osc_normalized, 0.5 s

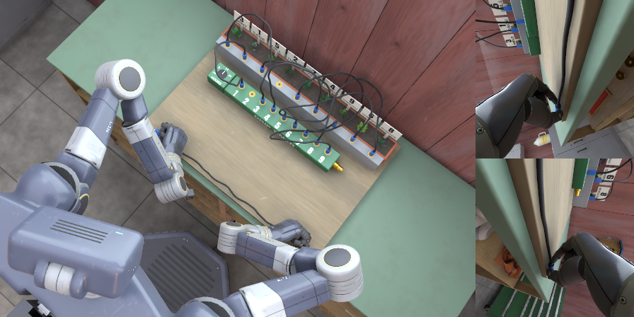R 386 -274 25, 1 -81 -58, 100 1 0, 4, tips 15 33 124, 15 61 125, 6 44 74, -10 40 66, -22 40 59. L 380 246 25, -1 81 -59, -100 -1 0, 5, tips 15 -33 124, 15 -61 125, 6 -44 74, -10 -40 66, -22 -39 60. Base. Camera 170 -211 1363, 21 17 -96, 64 -77 1

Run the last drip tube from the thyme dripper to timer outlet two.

[0.000, 0.000, 0.000, 0.000, 0.000, 0.000, 1.00, 0.005, 0.027, 0.000, 0.012, -0.030, 0.001, 0.000, 0.000, 0.000, 0.000, 0.000, 0.000, 0.000, 0.000, 0.000, 0.001, -0.002, -0.002, 0.000, 0.000, 0.000, 1.00, -0.001, -0.027, 0.000, 0.004, 0.025, 0.001, 0.000, 0.000, 0.000, 0.000, 0.000, 0.000, 0.000, 0.000, 0.000, 0.000, 0.000, 0.000]
